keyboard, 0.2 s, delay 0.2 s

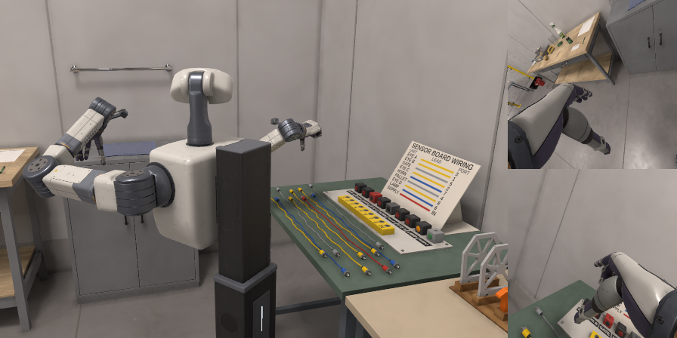R 248 417 1851, 28 73 62, 63 -63 46, 72, tips 15 -12 123, 15 106 124, 6 43 75, -10 40 67, -21 39 60. L -591 431 1555, 0 100 0, 80 0 -59, 96, tips 15 12 123, 21 -106 124, 4 -106 125, -13 -107 122, -28 -104 102. Base. Camera 710, 0 29 96, 100 0 0

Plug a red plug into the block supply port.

R> d1 f41 s4 e3 j9 x1
